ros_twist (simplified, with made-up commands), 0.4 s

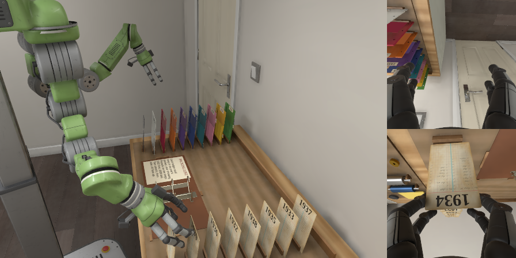R 217 -607 170, 63 -25 -73, 36 93 0, 74, tips 18 -47 147, 18 43 146, -18 40 146, -18 -39 146. L 585 222 289, 40 -14 -91, 34 94 0, 126, tips 18 79 144, 18 -79 144, -18 -79 144, -18 79 144. Base. Camera -48 -1060 719, 50 73 -46, 82 -57 -1

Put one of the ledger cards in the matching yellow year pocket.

right_twist: {linear: {x: 0.072, y: 0.160, z: 0.108}, angular: {x: 0.00, y: -0.02, z: -0.01}}
right_gripper: {position: 0.059}
right_thumb: {thumb_x: 0.000, thumb_y: 0.000, thumb_z: 0.000}
right_index: {index_x: 0.000, index_y: 0.000, index_z: 0.000}
right_middle: {middle_x: 0.000, middle_y: 0.000, middle_z: 0.000}
right_ring: {ring_x: 0.000, ring_y: 0.000, ring_z: 0.000}
left_twist: {linear: {x: 0.000, y: 0.001, z: 0.000}, angular: {x: 0.00, y: 0.00, z: 0.00}}
left_gripper: {position: 0.126}
left_thumb: {thumb_x: 0.000, thumb_y: 0.000, thumb_z: 0.000}
left_index: {index_x: 0.000, index_y: 0.000, index_z: 0.000}
left_middle: {middle_x: 0.000, middle_y: 0.000, middle_z: 0.000}
left_ring: {ring_x: 0.000, ring_y: 0.000, ring_z: 0.000}
cmd_vel: {linear: {x: 0.000, y: 0.000}, angular: {z: 0.000}}
